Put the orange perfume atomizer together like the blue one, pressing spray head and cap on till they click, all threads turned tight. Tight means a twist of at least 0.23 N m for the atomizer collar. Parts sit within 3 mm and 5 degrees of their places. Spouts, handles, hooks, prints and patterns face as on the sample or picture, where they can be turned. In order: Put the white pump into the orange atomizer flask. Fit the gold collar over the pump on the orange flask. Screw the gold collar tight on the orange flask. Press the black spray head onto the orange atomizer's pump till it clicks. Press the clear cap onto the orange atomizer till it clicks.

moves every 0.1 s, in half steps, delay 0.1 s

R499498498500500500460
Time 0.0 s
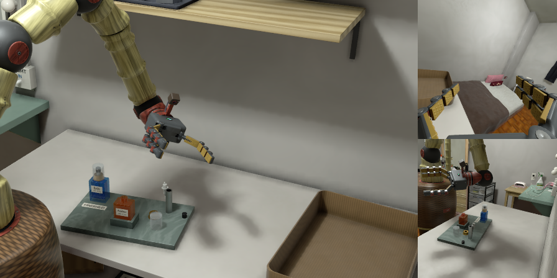C527 R490678570542507409418460459132e426583591

R498500501506498495460
R497504508514494488460
R494510519528488480500
R491514527544486472500
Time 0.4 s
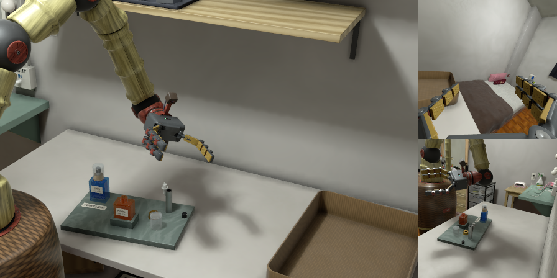C527 R490679571545510411417468455130e425582591

R488520535564486466460
R488522544581488465460
R486526549594494469460
R486526554602504476460
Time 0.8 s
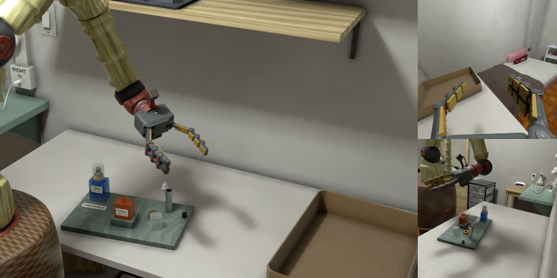C527 R487684579558536427419515443099e415573585

R484528554606516484460
R485528556605526491460
R485528556601538497460
R484530557597550501460
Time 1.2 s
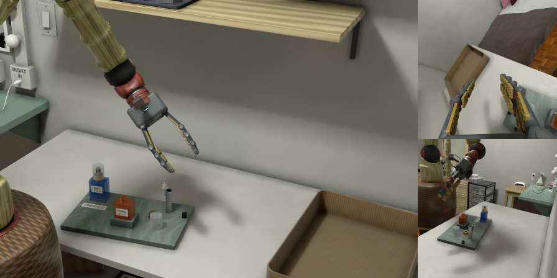C527 R484690591558570459419556481062e404561570

R484530562591560500466
R483532564584566494500
R483534564579572492500
R480538563577576493500
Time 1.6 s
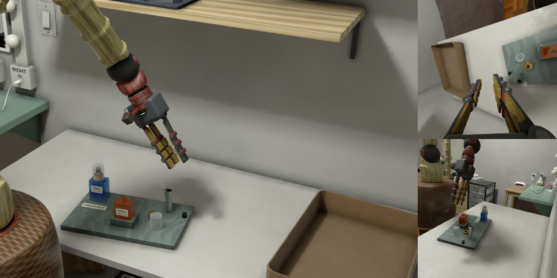C527 R481698604550586486429549550026e401559562

R480540559572580505500
R481542552563580525500
R488538544550572538500
R494532532529560541500
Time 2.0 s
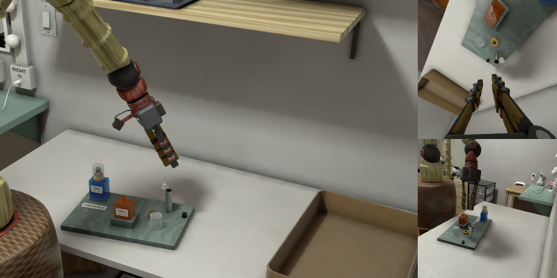C527 R477706616540592502471511595023e402563564

R494530523517550543500
R491528522510548542500
R489528519504550540500
R490524516501544533500
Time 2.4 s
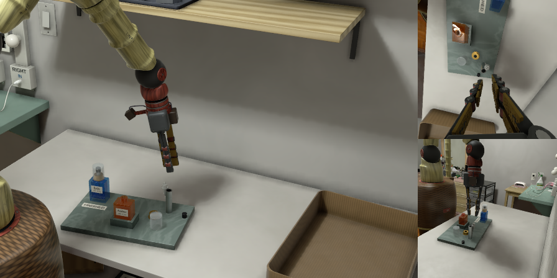C527 R475712623514599503508496600023e413565570

R493520512497534521500
R494512505499522512500
hold
hold
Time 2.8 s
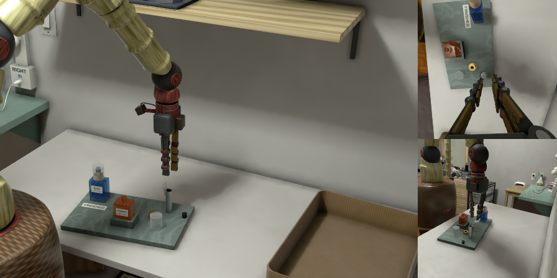C527 R474716625500600500530500595023e421571575

hold
hold
hold
hold
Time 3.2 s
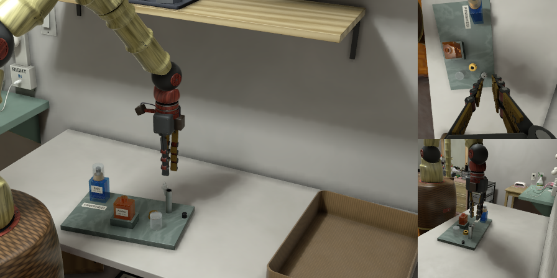C527 R474716625500600501530500596023e421571575

R499494498
hold
hold
hold
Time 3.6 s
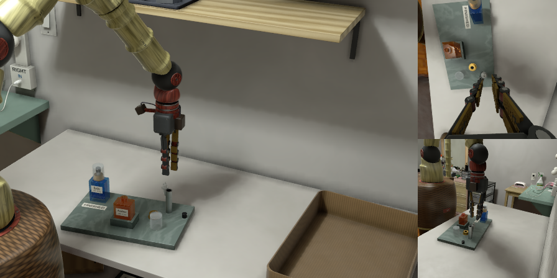C527 R474716625500600501529500596023e421570575

R498500496
R491512491498500501500
R486528485
R487542487498502501500
R494546492
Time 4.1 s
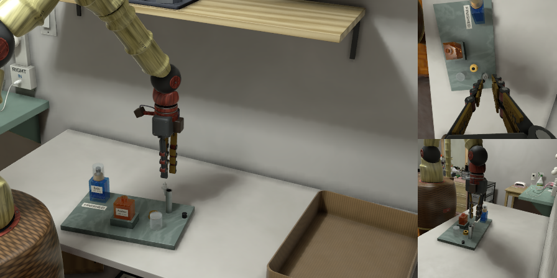C527 R473719624499600500530501596023e421572576

R498540496
R500526500
R499510498
hold
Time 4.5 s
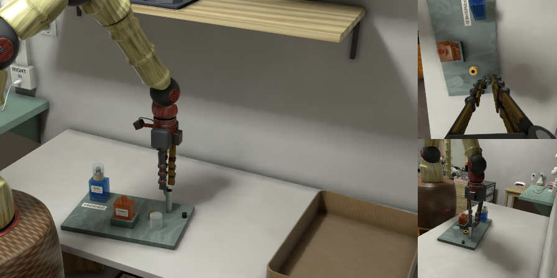C527 R472727623499600499530501595023e425576579

hold
R499498498500500500484
R499498498
hold
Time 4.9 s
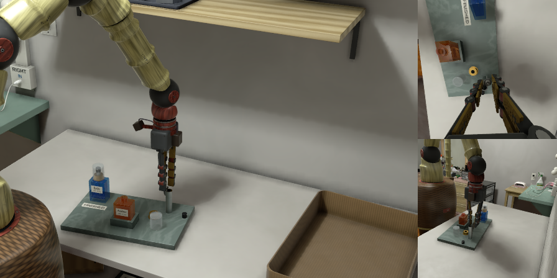C527 R472728623499600499530501595023e425576579

hold
hold
hold
hold
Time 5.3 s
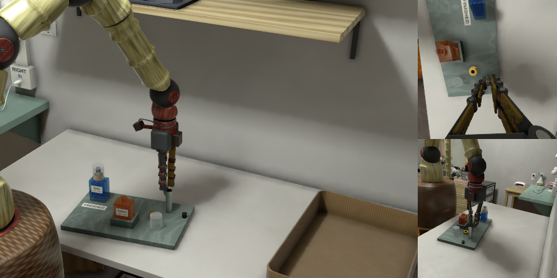C527 R472728623499600499530501595014e425576579

hold
hold
R499498498500500500497
R499498498500500500497
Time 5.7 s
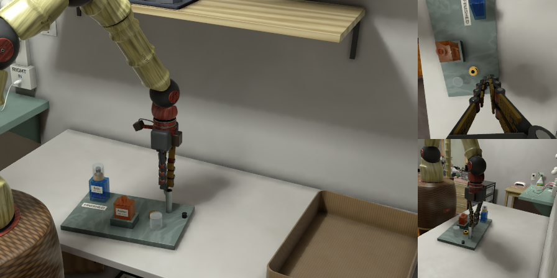C527 R472728623499600499530501595009e425576579

hold
hold
hold
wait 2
R499482498
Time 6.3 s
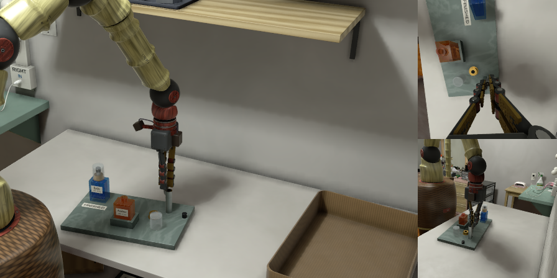C527 R472728623499600499530501595009e425576579

R499464498
R500444500
R496436497
R499426498
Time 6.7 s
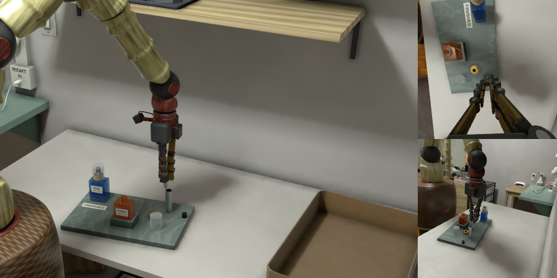C527 R472720623499600499530501595009e422573576

R493422495
R476430483501498502500
R453446468502496504500
R427466447502496508500
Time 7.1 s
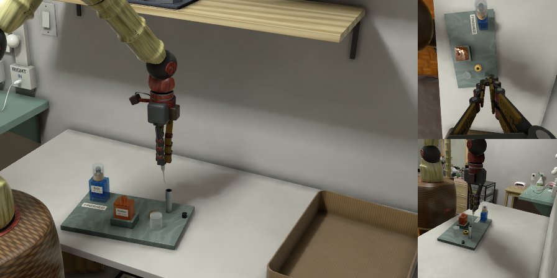C527 R469706621499600500529501596009e415565570

R413478436502496508500
R407494434502496508500
R415504441502496508500
R439516457
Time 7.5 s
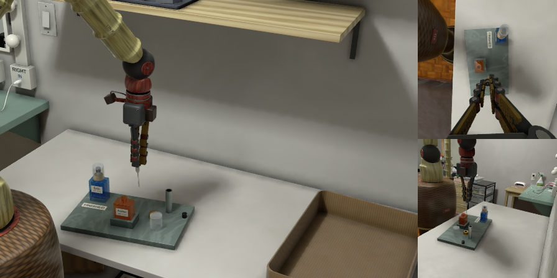C527 R451703609494600502527500596009e404557560

R467520474502498504500
R485514487
hold
hold
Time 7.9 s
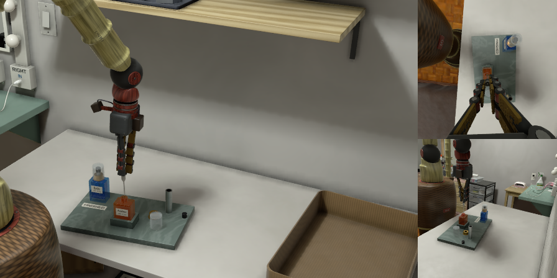C527 R445706604492600503526499597009e401557557

hold
R499498498
R499500498
R499512498499500503500
R501526497
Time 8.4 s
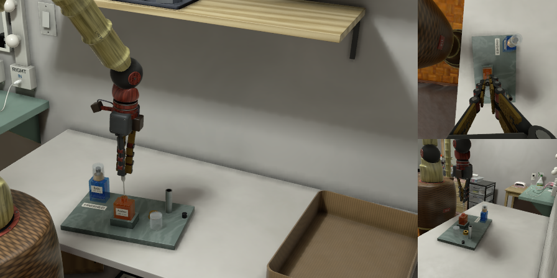C527 R445706604492600503526500597009e401557557

R501542497499500503500
R499550498
R499548498
R499538498
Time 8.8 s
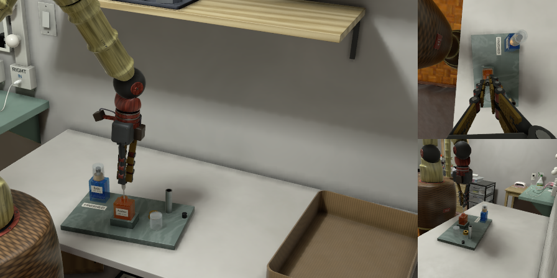C527 R445715604490599502526501597009e407561562

R498528496
R498520496
R499516498
R499514498
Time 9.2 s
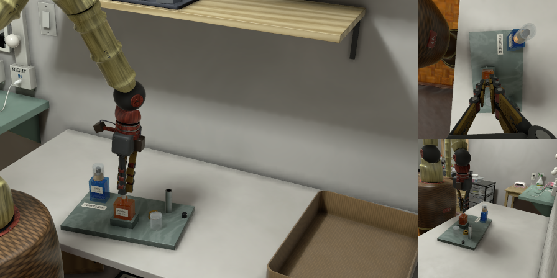C527 R445722604490599502526501597009e411564565

R499512498
R499506498
R499502498
R499500498
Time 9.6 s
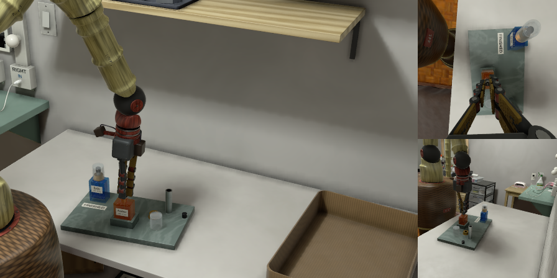C527 R445725604490600502526501597009e412566566

hold
hold
R499498498500500500506
hold
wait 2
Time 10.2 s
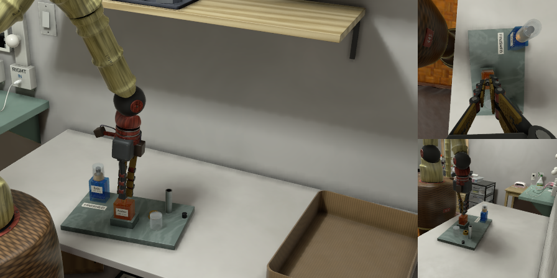C527 R445725604490600502526501597009e412566567

hold
hold
hold
hold
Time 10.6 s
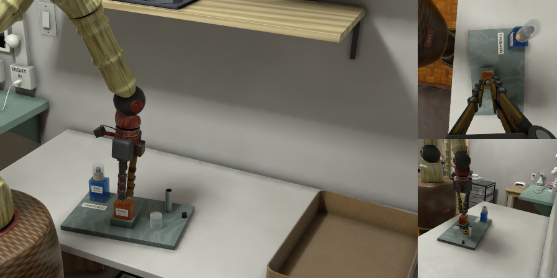C527 R445725604490600502526501597015e412566567

R499480498501500502526
R502462499500498500500
R513456503502486499500
R524464508503470496500
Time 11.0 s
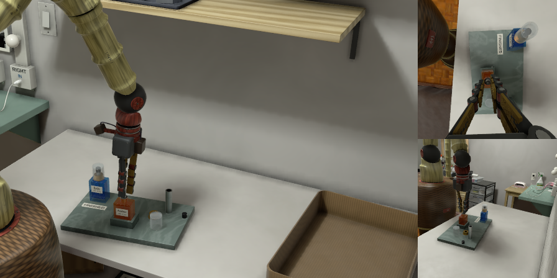C527 R445722604490599502525501597016e411564565

R542480517503448496500
R556496524504428494500
R560516522504414494500
R559530520505404491500
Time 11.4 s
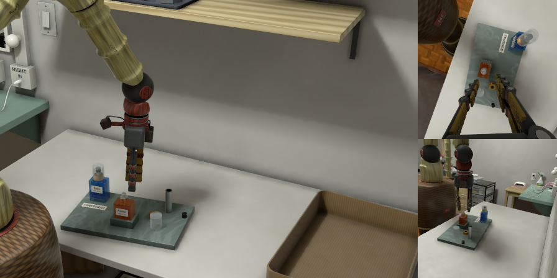C527 R453717608492600501491498600041e412564565

R548544516503402492500
R537554513503404492500
R521562507501420493500
R511564504502440495500
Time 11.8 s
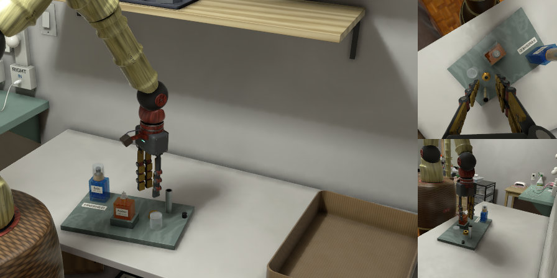C527 R463726612496600500430497572041e420572572

R503554501500466496500
R499540498
R496520497
R499504498502500499500
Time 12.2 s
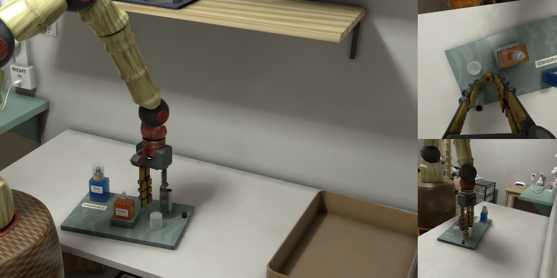C527 R465738612499600499413499549041e425579577

hold
hold
R497512499
R497526499
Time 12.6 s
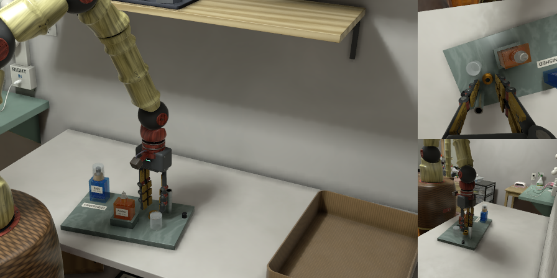C527 R465739612499600500413499549041e426579577

R496530497
R499522498
R498512496
hold
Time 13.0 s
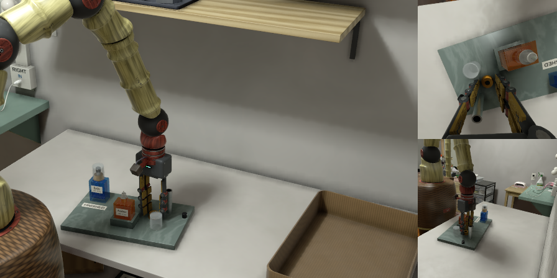C527 R465745612499600499413499549041e428583579

hold
R500496500500500500478
hold
hold
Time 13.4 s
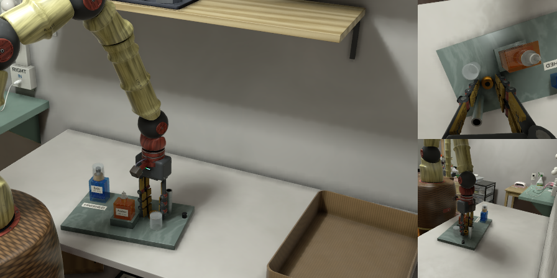C527 R465745612499600499413499549041e429584579

R499496498
hold
hold
hold
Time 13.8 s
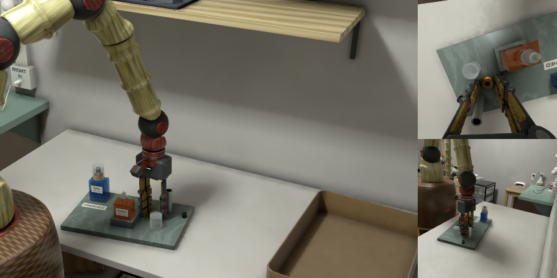C527 R465745612499600499413499549038e429584579

hold
hold
hold
hold
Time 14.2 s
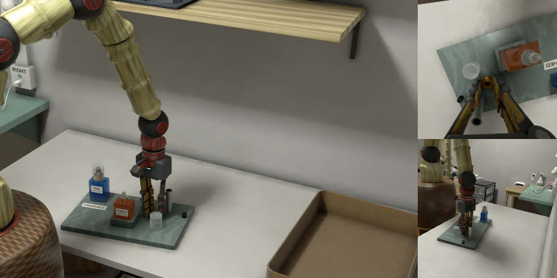C527 R465745612499600499413499549026e429584579

R497498499502500499490
hold
R499498498500500500500
hold
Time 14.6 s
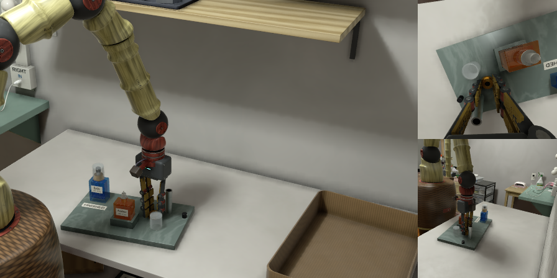C527 R465745612499600500413499549026e428584579

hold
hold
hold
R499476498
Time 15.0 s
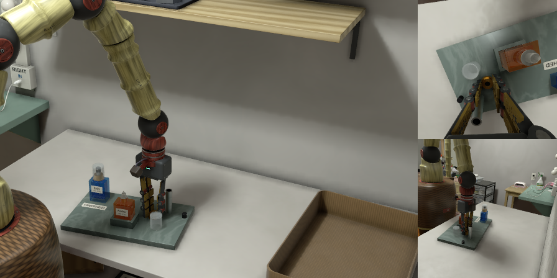C527 R465745612499600500413499549026e429584579

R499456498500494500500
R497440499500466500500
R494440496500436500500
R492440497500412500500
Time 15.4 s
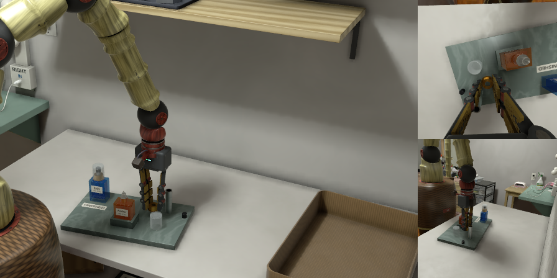C527 R465737612499600500406499535027e425579576

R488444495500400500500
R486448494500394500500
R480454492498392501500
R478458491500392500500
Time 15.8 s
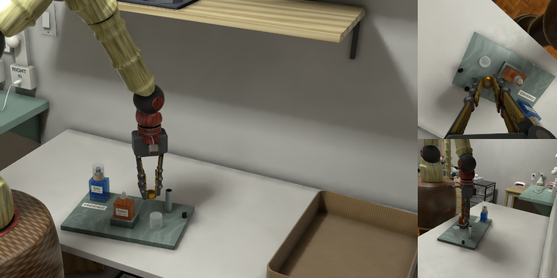C527 R462726611499600500406499465027e419571571

R475460490500392500500
R470464488500392500500
R464468486498392501500
R459474485498392501500
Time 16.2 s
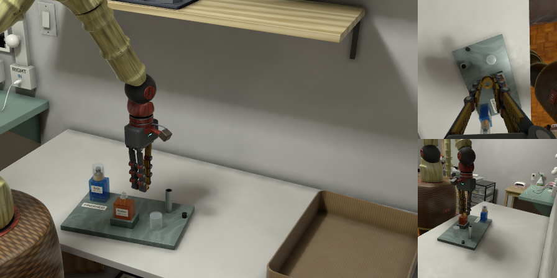C527 R457719609500600500458500409026e412566567

R455480482501394502500
R453490481501404502500
R455502482500418500500
R469516486500442500500
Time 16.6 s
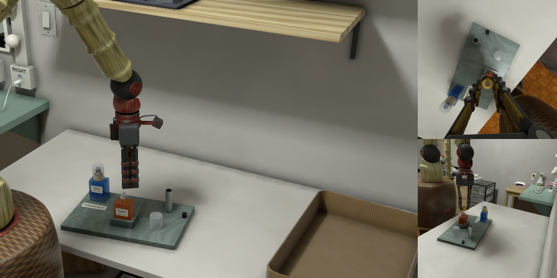C527 R447716606499600500527500404026e406562563

R482526491501466502500
R494530496501484502500
R499528498
R498518496
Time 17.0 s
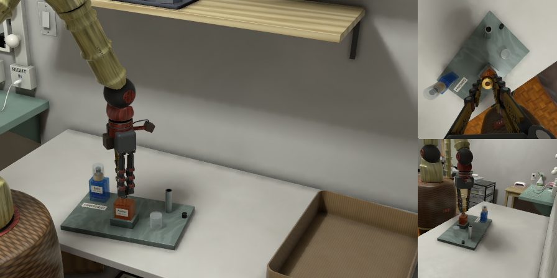C527 R444722605499600500549500413026e406563565

hold
hold
hold
hold
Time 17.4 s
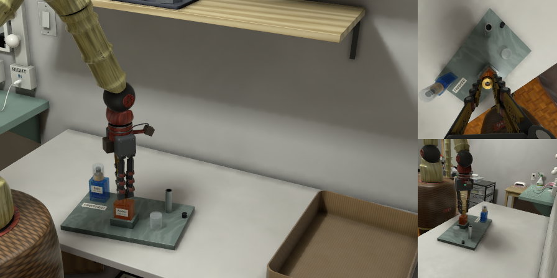C527 R444723605499600500548501412026e407564566

R502498499
hold
hold
R501496497
hold
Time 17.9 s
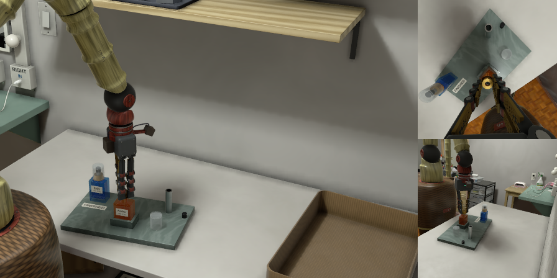C527 R444723605499600500548501412026e407565566

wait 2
R499500498
R499502498
R500504496
R501502497500502500500
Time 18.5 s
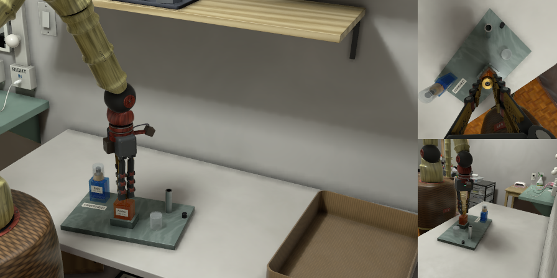C527 R444724605499600500548501412026e408565566

R499502498500510500500
R499502498500520500500
R499504498500538500500
R501502497500554500500
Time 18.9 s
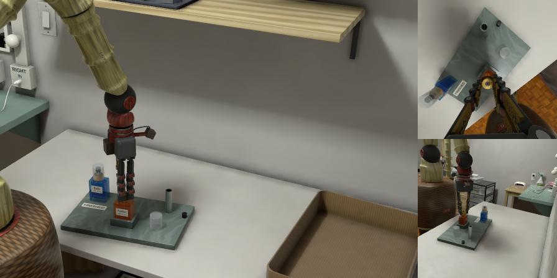C527 R444725605499600500539500408026e408565567

R499504498500560500500
R500502500500560500500
R499498498500558500500e506500508
R499498498502562499500
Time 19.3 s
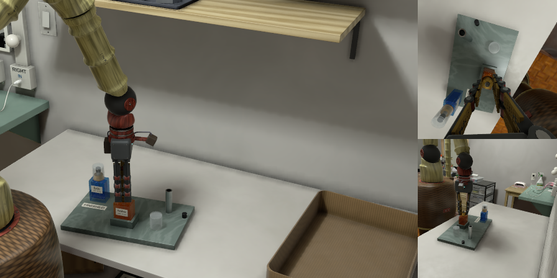C527 R445726605499600499498499400026e409566567

R501498497502582499500
R502498499500604500500
R502498499500614500500
R499498498500616500500
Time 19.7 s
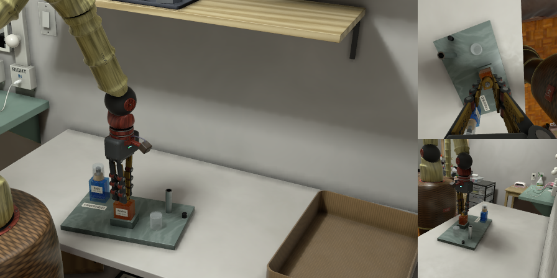C527 R445726604499600500440499420026e409566568

R501498497500618500500
R501498497500618500500
R501498497500618500500
R499498498500618500500
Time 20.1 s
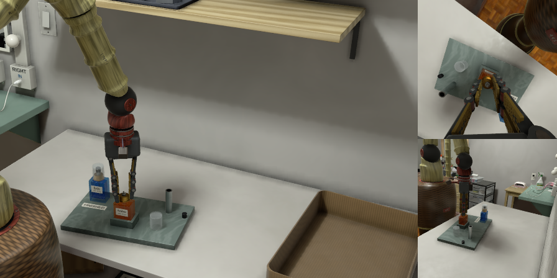C527 R445726604499600500400499491026e410566568

R499498498500618500500
R499498498500618500500
R499498498500618500500
R498498496500618500500
